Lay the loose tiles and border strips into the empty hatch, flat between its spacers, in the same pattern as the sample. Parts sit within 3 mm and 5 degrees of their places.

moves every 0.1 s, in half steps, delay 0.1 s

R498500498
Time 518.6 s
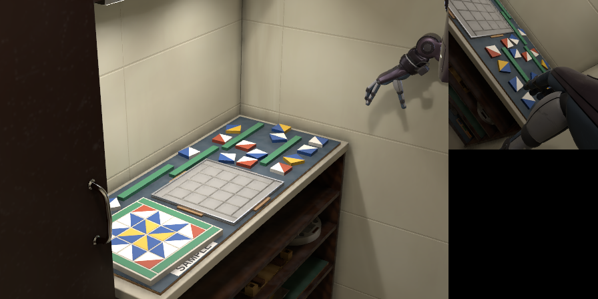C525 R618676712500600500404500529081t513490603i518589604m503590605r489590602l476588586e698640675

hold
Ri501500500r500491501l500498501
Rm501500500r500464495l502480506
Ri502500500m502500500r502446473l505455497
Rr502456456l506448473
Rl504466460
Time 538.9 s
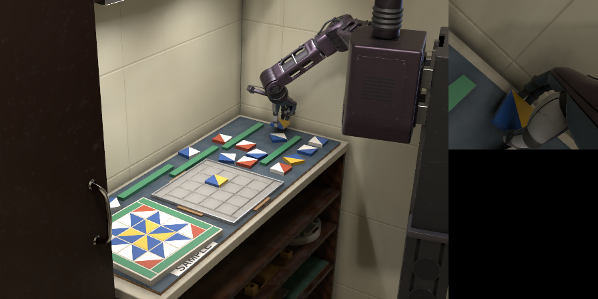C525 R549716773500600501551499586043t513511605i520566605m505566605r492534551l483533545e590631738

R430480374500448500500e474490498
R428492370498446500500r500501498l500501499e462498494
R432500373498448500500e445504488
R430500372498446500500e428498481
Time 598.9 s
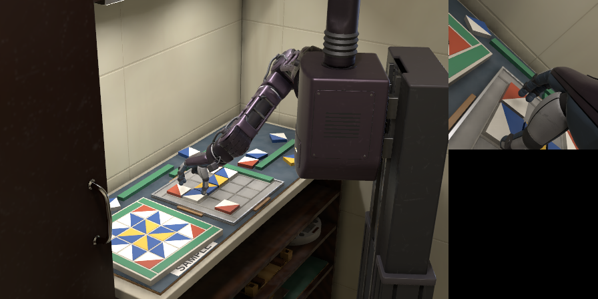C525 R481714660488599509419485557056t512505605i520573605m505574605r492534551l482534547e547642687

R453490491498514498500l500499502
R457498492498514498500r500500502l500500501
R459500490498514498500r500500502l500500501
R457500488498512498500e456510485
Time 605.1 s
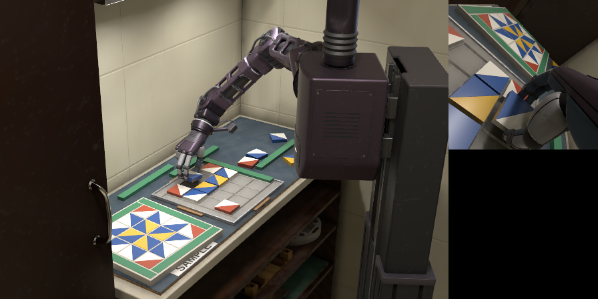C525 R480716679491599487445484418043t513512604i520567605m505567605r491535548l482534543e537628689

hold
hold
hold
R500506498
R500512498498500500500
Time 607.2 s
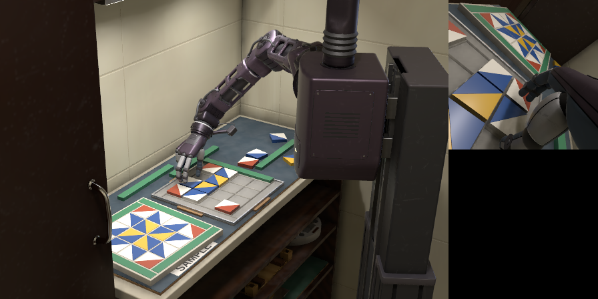C525 R480716678491599486444483419057t512504605i520574605m505574605r492533552l482533546e536630688

R427476437503542496500i500501500r500500502l500501503
R399490416505556497500t500499500r500500502l500500502
R387498404505564497500
R383498400505566497500i500502500m500502500
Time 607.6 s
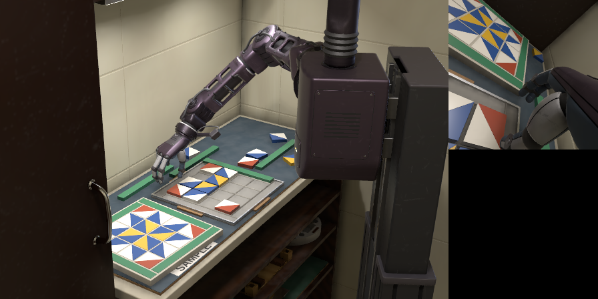C525 R463713666490599491422487439057t512504605i520574605m505574605r492534555l482533550e534627688

R381496402503566494500t500499500
R383496404503566494500t500498500i500502500
R383496406505568495500e368486397
R385498406505568495500m500501500e385508388
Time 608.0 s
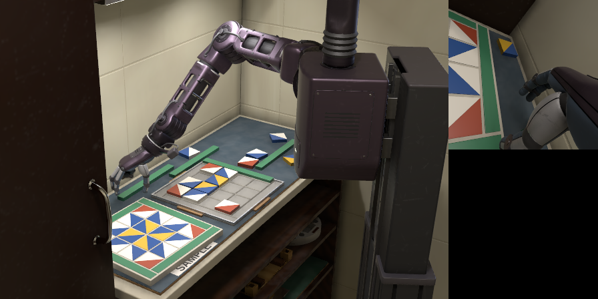C525 R439712647492600497402491480060t512503605i520576605m505576605r492534555l482533550e508621676

R385500406503566494500e400532380
R387500404501564494500e419552377
R398504410499558494500e441568380
R418510423499550494500e457572380
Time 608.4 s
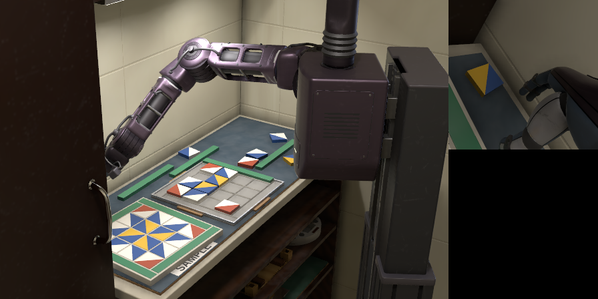C525 R416712630496600501403496525061t512502605i520576605m505576605r492534555l482533550e488625654

R443518445499536496500
R465522462500524498500
R481528479500514500500
R492532489
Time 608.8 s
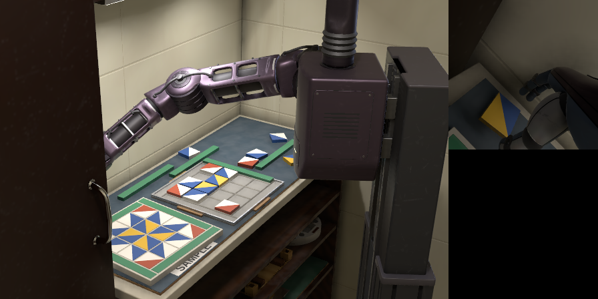C525 R405716620499600501411499546061t512502605i520576605m505576605r492534555l482533550e481637633

R497522495500502502500
hold
R500500498
hold
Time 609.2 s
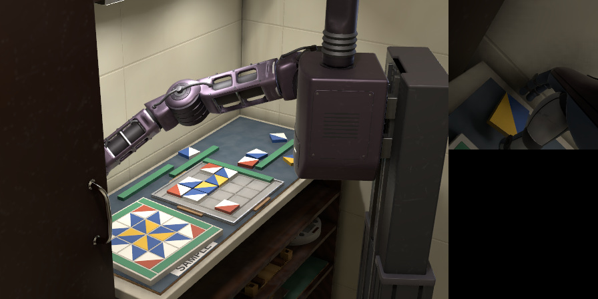C525 R404719619499600500412499548061t512502605i520576605m505576605r492534555l482533550e481642627

hold
R503510496
R505520497
R505518497
R502510498t500505500i500494500m500494500
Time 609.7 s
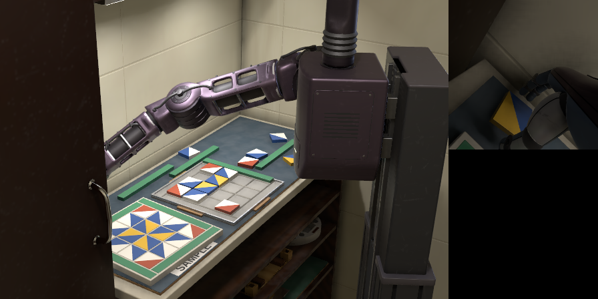C525 R404722619499600500412499548061t512502605i520576605m505576605r492534555l482533550e482644626

Rt500511500i500488500m500488500
Rt500511500
Rt500505500i500498500m500498500
Rt501511499i500496500m500497499r500500498l500501498
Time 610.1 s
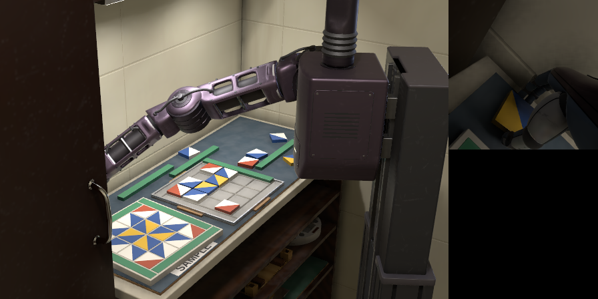C525 R404723619499600500412499548045t512509605i520567605m505567605r492534555l482533550e482646624

Rt502520497i499492499m500493498l501500498
R500494498t502520497i499490499m500491498r500500497
R500482498t501521496i499487498m500488497l501500498
R504466501r500500498
R523460511r500500498l500500498
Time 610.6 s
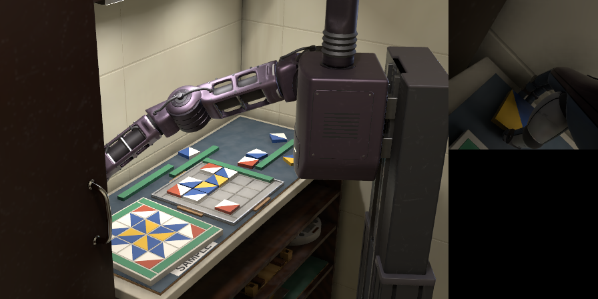C525 R404722619499600500412499548043t513512605i520567605m505567605r492534552l483533548e482645625

R549462523502502502500r500500498l500500498
R583466543e518434610
R611470557502502502500t501522496m500489498r500500498l500500498e538448625
R624482563502504502500e558474626
